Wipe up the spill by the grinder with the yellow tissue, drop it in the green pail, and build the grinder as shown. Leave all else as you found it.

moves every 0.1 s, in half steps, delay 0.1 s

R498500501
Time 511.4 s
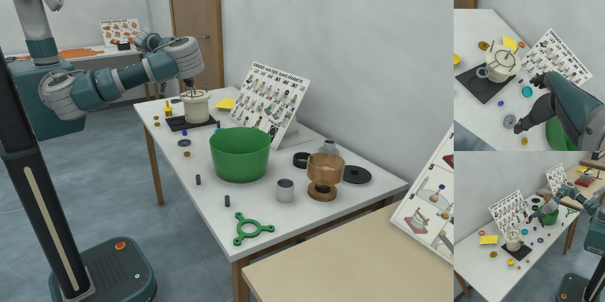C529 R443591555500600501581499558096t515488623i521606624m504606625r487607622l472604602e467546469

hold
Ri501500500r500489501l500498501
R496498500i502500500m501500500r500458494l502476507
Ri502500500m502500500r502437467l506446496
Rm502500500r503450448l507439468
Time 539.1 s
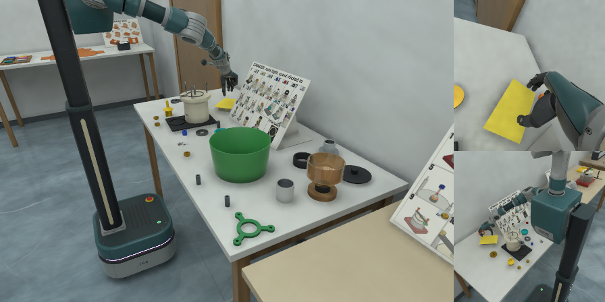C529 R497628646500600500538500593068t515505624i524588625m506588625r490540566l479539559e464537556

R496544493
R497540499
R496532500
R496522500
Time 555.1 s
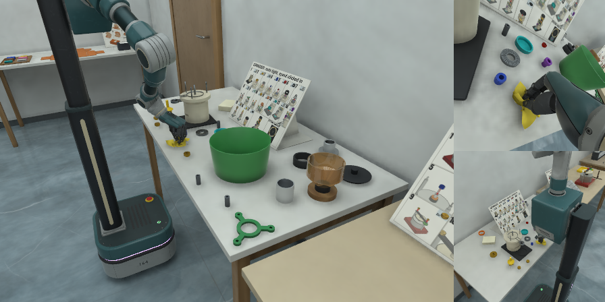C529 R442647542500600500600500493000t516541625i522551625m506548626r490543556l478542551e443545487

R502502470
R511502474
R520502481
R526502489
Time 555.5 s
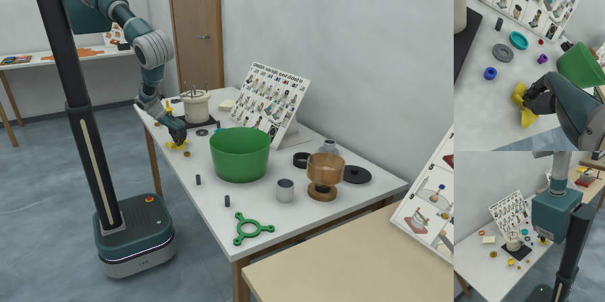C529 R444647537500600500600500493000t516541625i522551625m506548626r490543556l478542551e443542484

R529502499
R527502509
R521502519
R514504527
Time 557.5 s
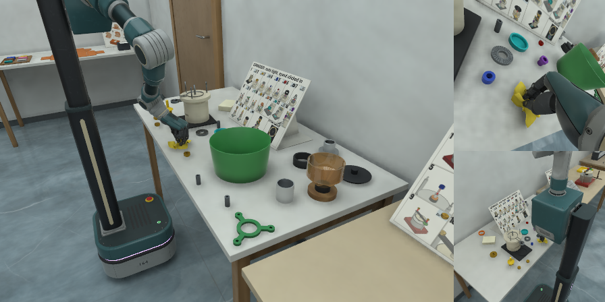C529 R447647538500600500600500493000t516541625i522551625m506548626r490543556l478542551e444542484

R508504512
R505504513
R498504514
R496500513
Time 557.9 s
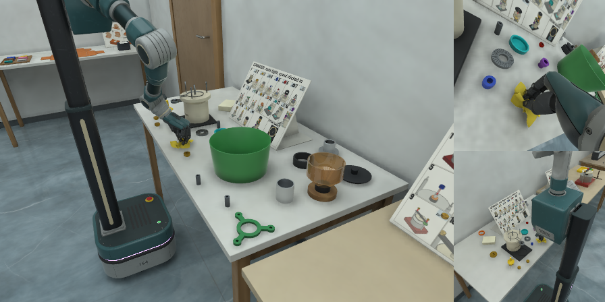C529 R448647540500600500600500493000t516541625i522551625m506548626r490543556l478542551e445542486

R494488510
R496468504
R498446501
R498430501
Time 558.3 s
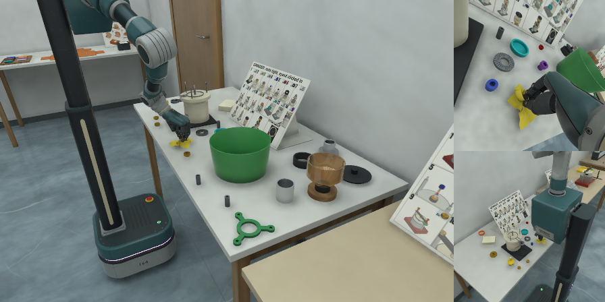C529 R447641541500600500600500493000t516541625i522551625m506548626r490543556l478542551e445540484

R498426501e502454472
R498428501
R496444502
R496460502
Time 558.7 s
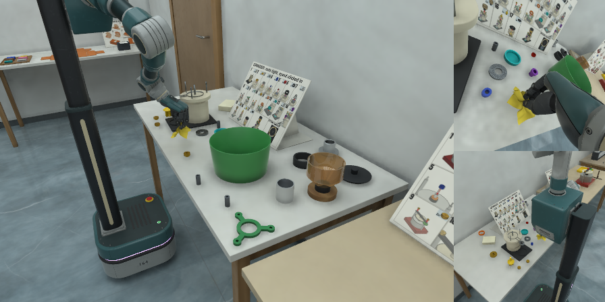C529 R447626541500600500600500493000t516541625i522551625m506548626r490543556l478542551e444531478

R498478501
hold
hold
hold
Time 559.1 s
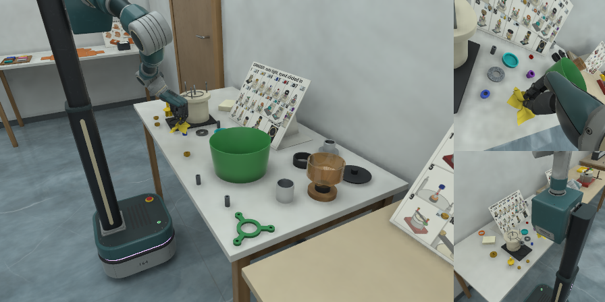C529 R447624541500600500600500493000t516541625i522551625m506548626r490543556l478542551e444530477

hold
hold
R498500501
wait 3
R504482496500508500500
R515462486500516500500
R535450467500524500500
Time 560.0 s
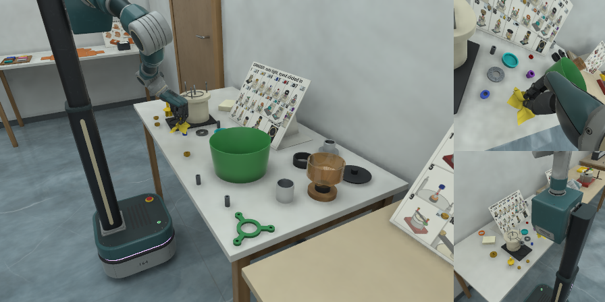C529 R448622541500600500600500491000t516541625i522551625m506548626r490543556l478542551e444529477

R552450449500532500500
R568454436500536500500
R576458432500538500500
R576460430499538498500
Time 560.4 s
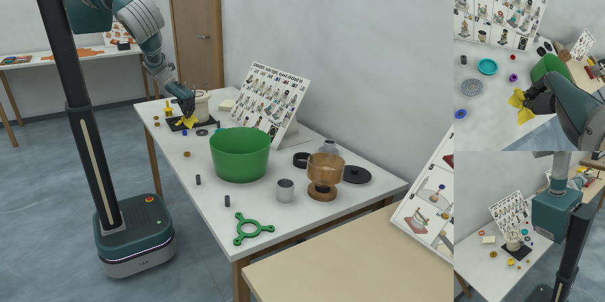C529 R461611529500600500594500467000t516541625i522551625m506548626r490543556l478542551e438515468

R576462430499538498500
R576462430499540498500
R576460430500540500500
R576460430500538500500
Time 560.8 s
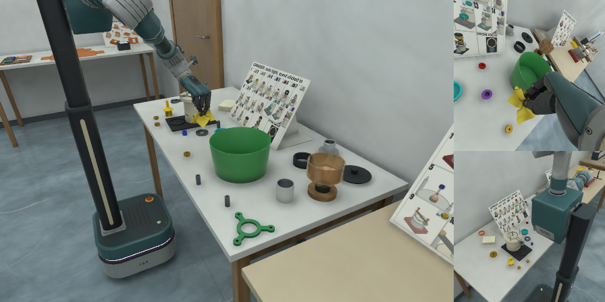C529 R478604514500600500581500442000t516541625i522552625m506548626r490543556l478542551e434507464

R578462429499538498500
R576462430499538498500
R576464430499538498500
R573478432500536500500
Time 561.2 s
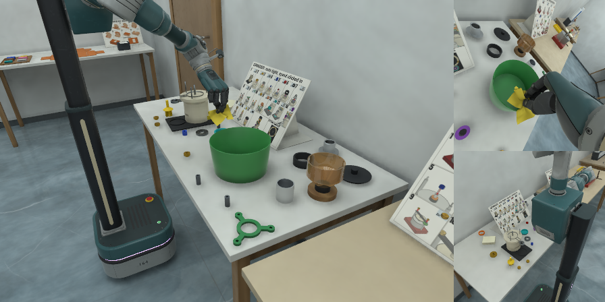C529 R493597500500600500565500424000t516541625i522552626m506548626r490543556l478542551e433505463

R564498441498534501500
R539520462497524499500
R515532486499512498500
R499524498
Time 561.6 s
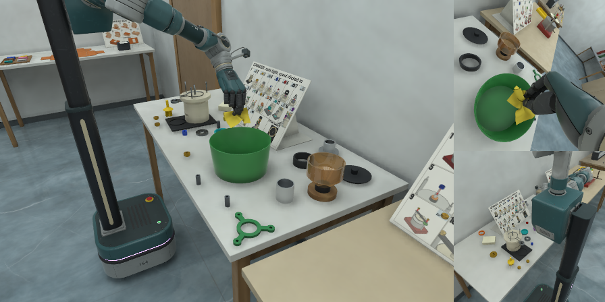C529 R507597488499600500545500411000t516541625i522552626m506548626r490543556l478542551e437508466

R496508500
hold
hold
hold
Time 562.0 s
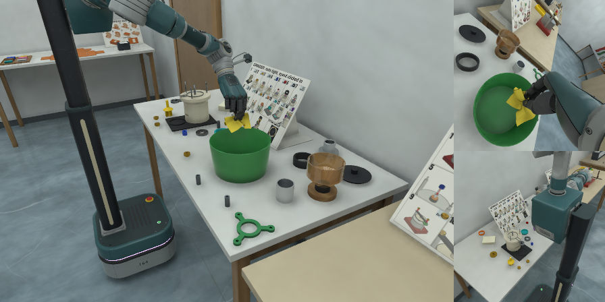C529 R507599487500600500544500410000t516541625i522552626m506548626r490543556l478542551e438509466

hold
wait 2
R506506490
R515518481
R515542481
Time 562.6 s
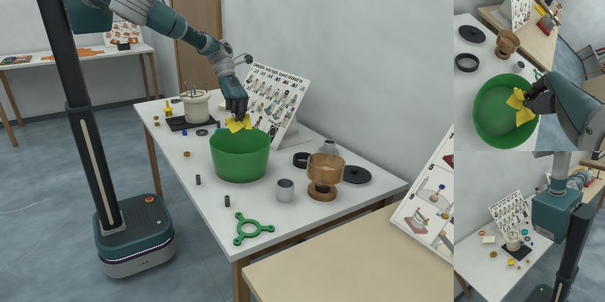C529 R508601485500600500544500410000t516541625i522552626m506548626r490543556l478542551e438510467

R511562486
R503572492
R498570496499500498500
R496556500
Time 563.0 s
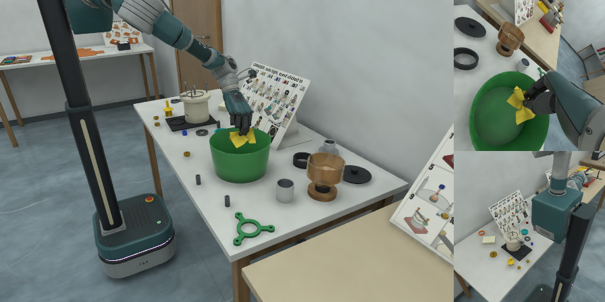C529 R510616483499600500544500410000t516541625i522552626m506548626r490543556l478542551e442516471

R496538502t502529486
R496520502t501518492i500493497m500495495r500499502l500499501
Rt500497498i502508500m500512499r500497504l501498505
R498498501t498482500i501515500m500520500r500498506l501497506
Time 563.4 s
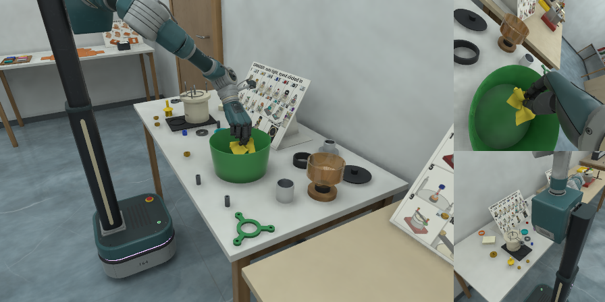C529 R510622483500600500544500410000t517541624i523553626m507549626r490542557l478541551e444519473

Rt497478501i500518500m499517500l501498506
Ri500514500m500516500r500500503l500499504
Rt500493500m500508500r500500502l500500503
Ri500502500m500504500r500500502
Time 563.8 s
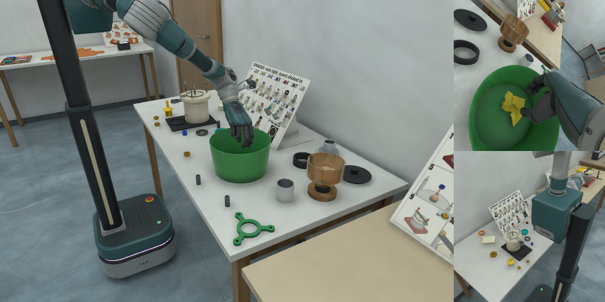C529 R510621483500600500544500410036t514521625i524572625m506572625r490541563l478539559e444519473

Rr500500502
Rr500500502
hold
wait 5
R496480502
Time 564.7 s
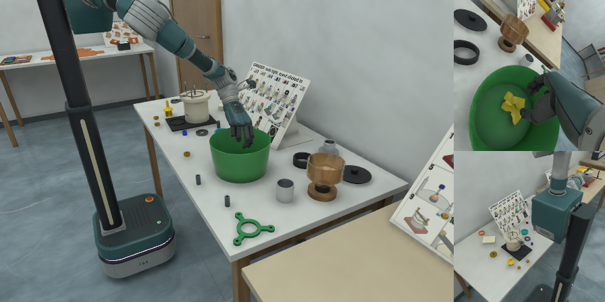C529 R510621483500600500544500410036t515521624i524572626m506572625r490541566l478539560e444519473

R496460502
R496442502
R496434500
R497440499
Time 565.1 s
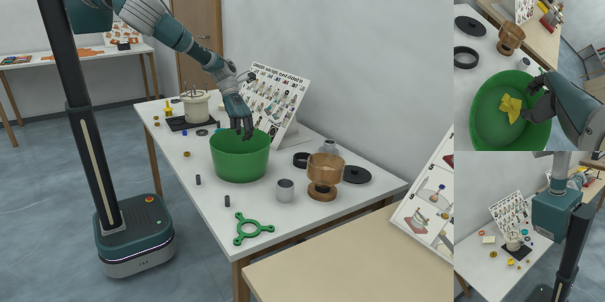C529 R510611483500600500544500410036t515521624i524572626m506572625r490541566l478539560e441514469

R498456501
R497478504
hold
hold
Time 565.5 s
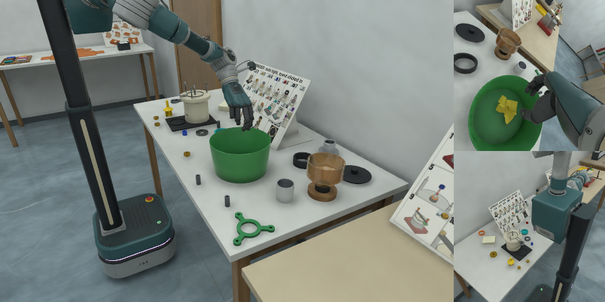C529 R510605483500600500544500410036t515521624i524572626m506572625r490541566l478539560e439511468

R498498501
R496498504t500498500i500503500m500503500
R490496521500496500500t500492500i500508500m500508500
R484492544500492500500t500487500i500513500m500513500
R475490571500486500500t500483500i500516500m500516500
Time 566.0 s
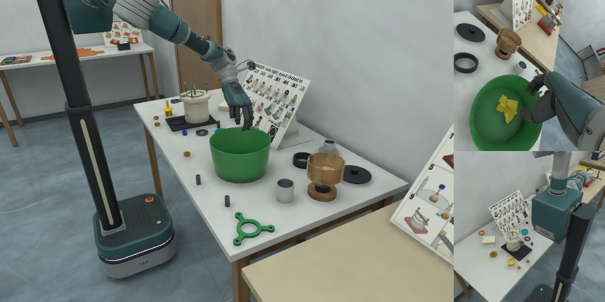C529 R509605486500600500546500411046t515516625i524578626m506578625r490541566l478539560e439512468

R470488591500482500500i500512500m500512500
R465488603500480500500e520508517
R464488606500478500500
R463488608500478500500
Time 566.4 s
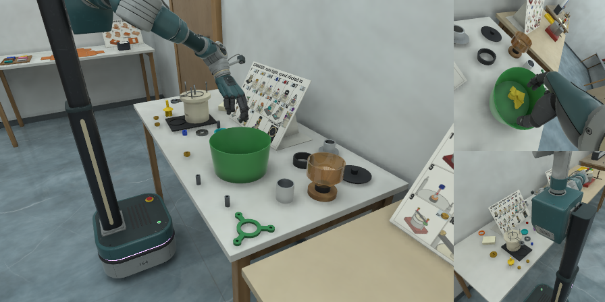C529 R504603502500600500555500417074t515502625i524592626m506592625r490541566l478539560e441513469

R461488609501478502500
R463486608500478500500
R463486608500478500500
R464488610500478500500e537526546
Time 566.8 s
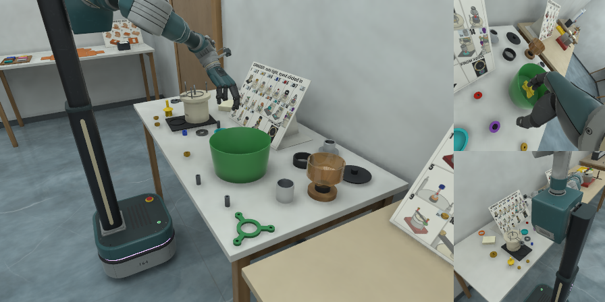C529 R496600528501600500570499428075t515501624i524592626m506592625r490541566l478539560e449519477

R464488610500478500500e540524552
R466486609500478500500
R463486608501478502500
R463488608501478502500
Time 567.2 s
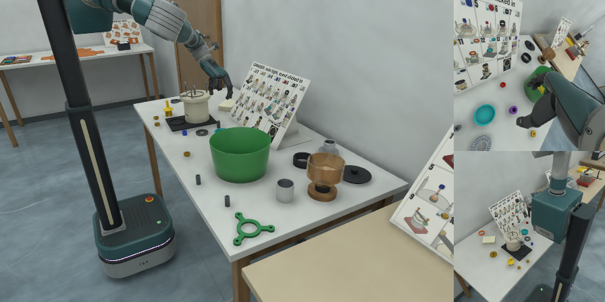C529 R488597551500600500580500440075t515501624i524592626m506592625r490541566l478539560e457525490

R463488608500478500500e535526574
R463486608500478500500e534522581
R463486608500478500500e530522586
R463488608500478500500e525522588
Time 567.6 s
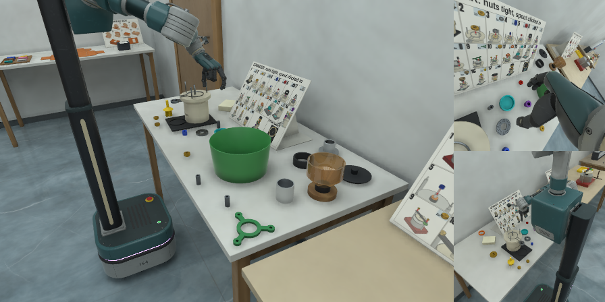C529 R481594574500600500589500454075t515501624i524592626m506592625r490541566l478539560e464531507

R463486608500478500500e519518591
R463486608500478500500e515516591
R463488608500478500500e511512593
R463488608500480500500e507508597
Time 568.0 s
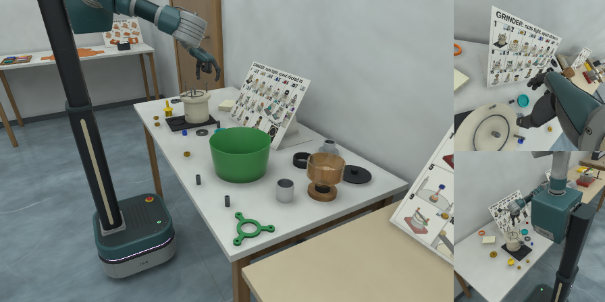C529 R473592597500600499595500469075t515501624i524592626m506592625r490541566l478539560e468534527

R464486610502480499500e501504596
R463488608502478499500e496502594
R463492608500478500500e491500592
R462504607501478502500e484502591
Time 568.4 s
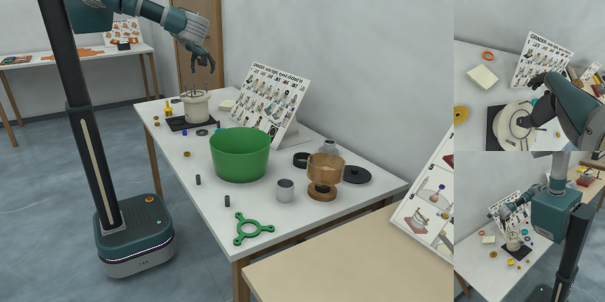C529 R466589620500600500599500484075t515501624i524592626m506592625r490541566l478539560e467535548

R463520604501478502500e476508586
R467544595502478499500e472516573
R472566582502478499500e467524559
R478588558502478499500e466532540
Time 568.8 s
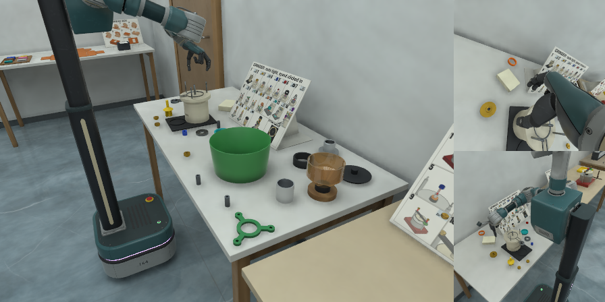C529 R459595641500600499600500499075t515501624i524592626m506592625r490541566l478539560e461538565

R486602539502478499500e469536523
R492612520502478499500e472540507
R496614506502478499500e473540500
R499608498502480499500e475538495
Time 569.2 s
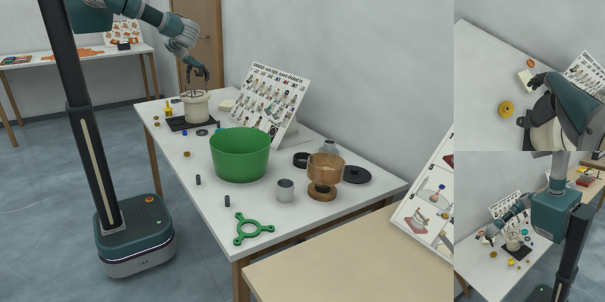C529 R457617649500600499599500516075t515501624i524592626m506592625r490541566l478539560e455546568

R498600496502482499500e474536497
R498582496501486502500e478530500
R498558496501492502500
R501530497
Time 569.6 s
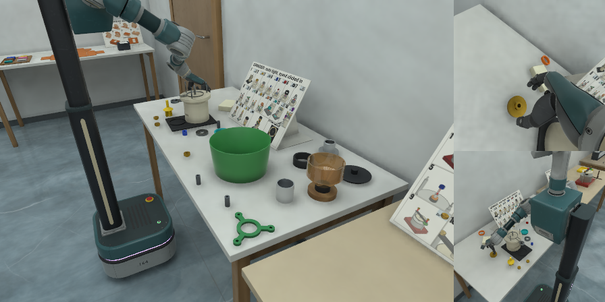C529 R456635649500600499596500526075t515501624i524592626m506592625r490541566l478539560e451551569

hold
hold
R497498499
R497502499
R497514495501500497500
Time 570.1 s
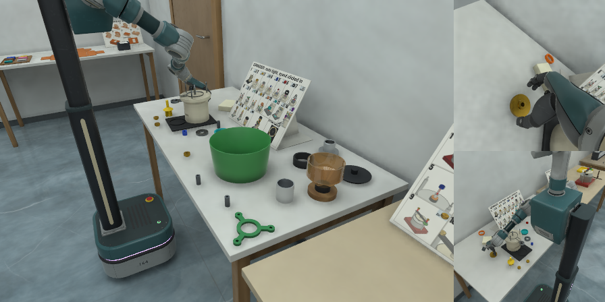C529 R457638649499600500596501527075t515501624i524592626m506592625r490541566l478539560e449553568

R495528491t500502500i500499500m500497500
R495536494t500503500i499500500m500498500
R496534497t501512500i499495500m500494499r500500499l501500498
R497526499t500502500i500497500m500499500r500500501l501500500
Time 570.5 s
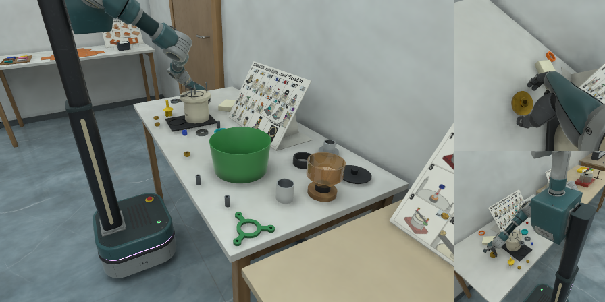C529 R456644647500600500596500527072t515504624i523592626m506590625r490541566l478539560e446556569

R497518499t500509500i500496500m500495500r500500499l500500499
R500508500t500496500i501500500m500501501r500500501l500500501
Rt500496500
R499508498t500495500m500503500
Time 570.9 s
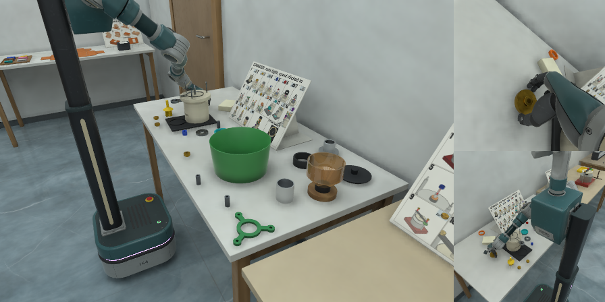C529 R456647648500600500596500527064t515508624i523588626m506586625r490540566l479539559e445557569

Rt500495500
Rt500501500i500499500m500497500
Rt500504500i500496500m500495500
hold
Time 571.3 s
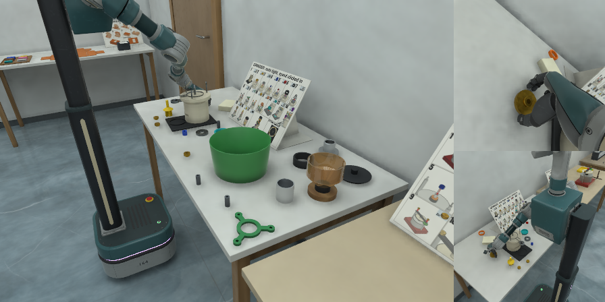C529 R457647648500600500596500527065t515507624i524587626m506587625r490540566l479539560e445557569

Rm500495500
Rt501505500i500496500m500495500
Rm500495500
Ri500496500m500495500
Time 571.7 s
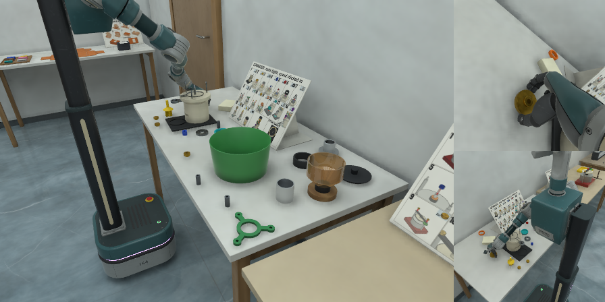C529 R457647648500600500596500527061t514508624i524587626m506582625r490540566l479539560e445557569

Ri500495500m500495500
Rm500501500
Rt501501500i500495500m500501500
Ri500495500
hold
hold
Ri500495500
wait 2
Ri500495500
Ri500499500
Rt501510500i499496500m500496499r500500499l500500499
Rt501519499i499492500m500492499r500500497l500500497
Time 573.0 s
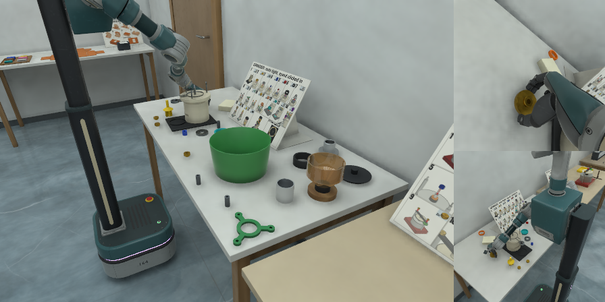C529 R457647648501600501596499527059t514507624i524583625m506580625r490540566l479539560e445557569

Rt502524498i499488499m500490498l501500497
Rm500490498r500500497
Rt502523497i499490499m500486497r500500497l501501497
hold
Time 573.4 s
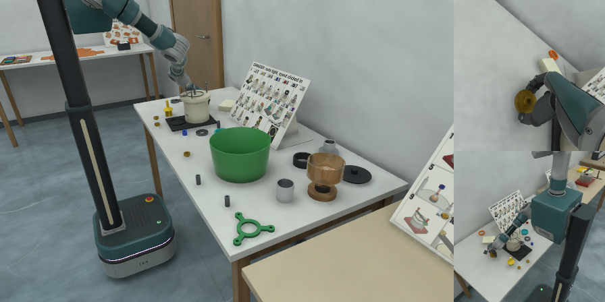C529 R456647648500600501596500528053t515511624i523579625m506579625r490540562l479539556e445557569

Rr500500497l500500498
Rr500500497l500500498
hold
Rr500501497l500501498
hold
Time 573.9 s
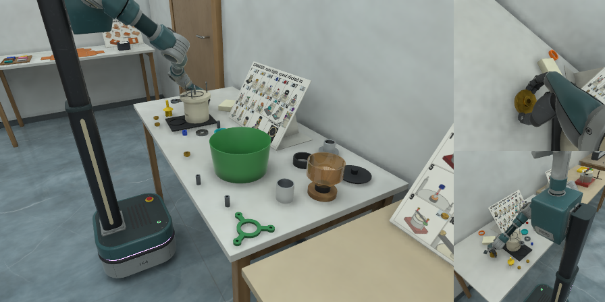C529 R456647648500600501596500528053t515510624i523579625m506579625r490541558l479540552e445557569

hold
R498488496r500501499l500501499e509490500
R496464497e521480494
R498432501e534470487
R496408497t500523497i500491499r499501499e542462481
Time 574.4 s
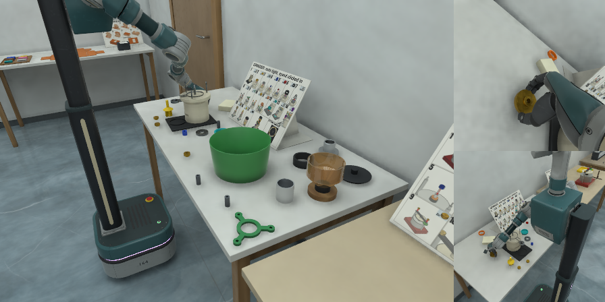C529 R456642647500600500596500527053t515511625i523579625m506579625r490542556l478541551e449553568

R497394490e546456476
R498392483e547452474
R500394473498494501500e549450464
R500398464498486501500e550446452
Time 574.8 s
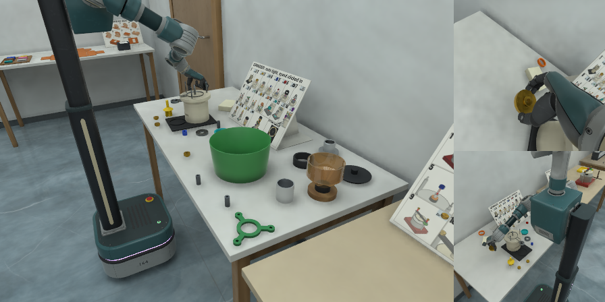C529 R456621645501600501596499528053t515511625i524579626m506579625r490542556l478541551e459544561

R500406446498476501500e551444434
R500414433498470501500e549442415
R501428419499466503500e543438400
R501440410501464502500e532438387
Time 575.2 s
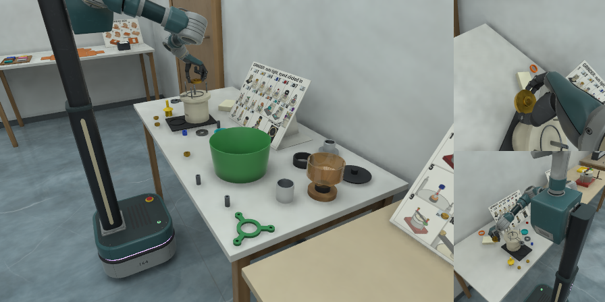C529 R457602633501600500589499545053t515511625i524579626m506579625r490543556l478541551e469532544

R500452403500464500500e521444377
R500458403498464501500e508444375
R499476406499470503500e494454382
R499494418499478503500e485468395
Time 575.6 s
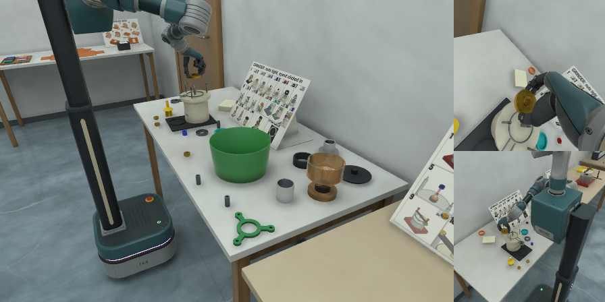C529 R457592612501600500575499566053t515511625i524579626m506579625r490543556l478541551e471521519

R498518447498488501500e486492437
R499532480e491510478
R497526499e496514496
R497508504500500500500e498504496
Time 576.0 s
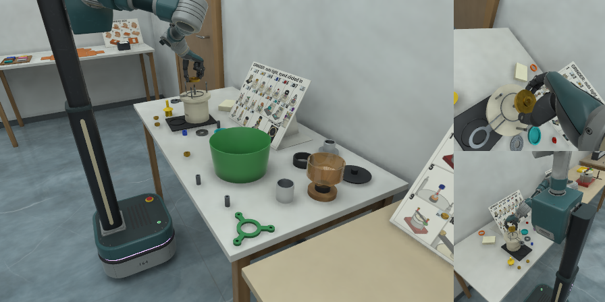C529 R458597602500600500570500572053t515511625i524579626m506579625r490543556l478541551e469521511

Re500498496
hold
R497498499
R498502496
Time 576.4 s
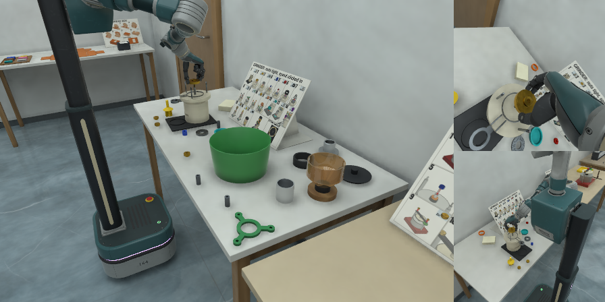C529 R458597603500600500570500572053t515511625i524579626m506579625r490543556l478541551e469521511

R497504495
R497506495
R497506499
R498508501
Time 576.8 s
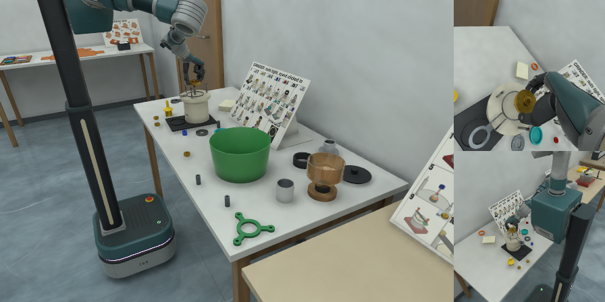C529 R458598602500600500570500572053t515511625i524579626m506579625r490543556l478541551e468522510

R496510502
R496510502
R496510502
R498506501
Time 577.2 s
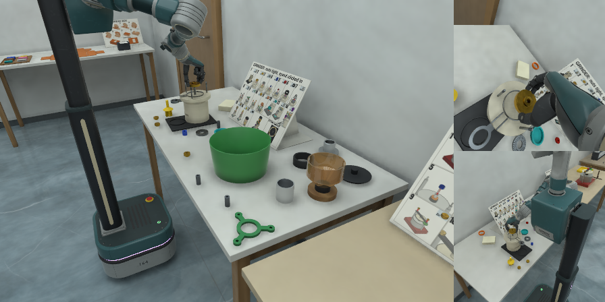C529 R458600602500600500570500572053t515511625i524579626m506579625r490543556l478541551e468523511

hold
hold
hold
R496510502
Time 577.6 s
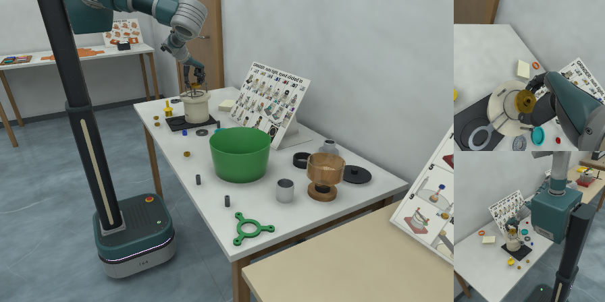C529 R458601602500600500570500572053t515511625i524579626m506579625r490543556l478541551e468524511

R496522500
R497528499
R497528499e497510504
R497528499e497510504
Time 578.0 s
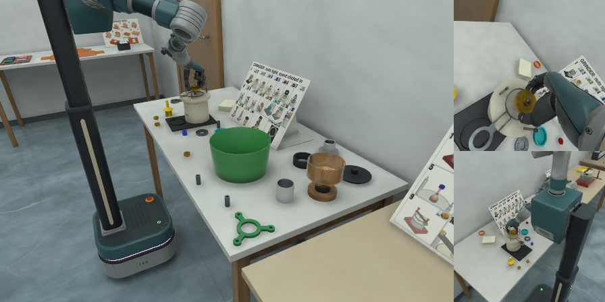C529 R458607602500600500570500572053t515511625i524579626m506579625r490543556l478541551e467527511

R498526501e497512504
R497520499e496510502
R497514499
hold
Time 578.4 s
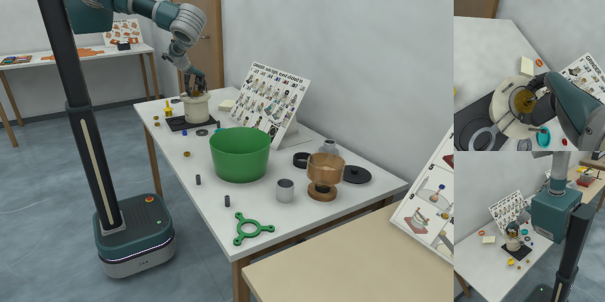C529 R458611602500600500570500572052t514511625i524579626m507579625r490543556l478541551e467529512

R496504500
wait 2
R497506499t501512499i499495500m500493499
Rt501500500i500499500m500499500
Rt500499500i500501500m500501500
Rt500498500i500502500m500502500
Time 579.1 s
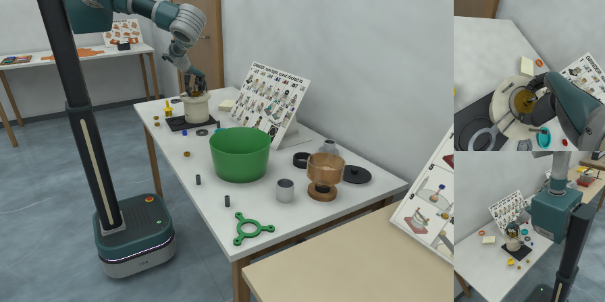C529 R458611602500600500570499572053t514511624i524579626m506579625r490543556l478541551e467529512

Rt500497500i500503500m500503500
Rt500496500i500504500m500504500
Rt501490500i500511500m500511501r500500503l500500502
Rt501489500i500513500m500512501r500499504l500499503
Rt501488500i500514499m500514501r500498507l501498506
Rt502485500i500515499m500514501
